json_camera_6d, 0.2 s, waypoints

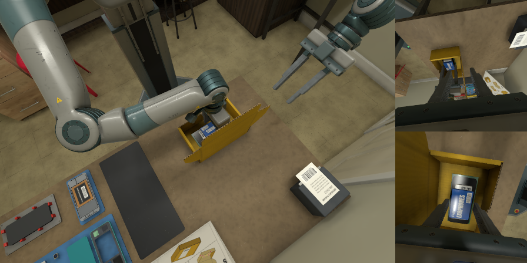R 59 -16 716, 8 39 92, -54 -76 37, 68. L 267 -120 565, -50 61 62, 54 77 -33, 50. Base. Camera 718, -6 -35 -93
{"right": {"position": [0.059, -0.016, 0.716], "rotation": [-0.837, 0.526, -0.152, -0.542, -0.756, 0.367], "gripper": 0.068}, "left": {"position": [0.267, -0.120, 0.565], "rotation": [0.675, -0.171, 0.717, 0.542, 0.774, -0.326], "gripper": 0.050}, "base": [0.000, 0.000, 0.000]}

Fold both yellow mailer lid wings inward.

{"right": {"position": [0.028, -0.016, 0.671], "rotation": [-0.837, 0.526, -0.152, -0.542, -0.756, 0.368], "gripper": 0.068}, "left": {"position": [0.266, -0.120, 0.564], "rotation": [0.676, -0.171, 0.717, 0.542, 0.774, -0.326], "gripper": 0.050}, "base": [0.000, 0.000, 0.000]}
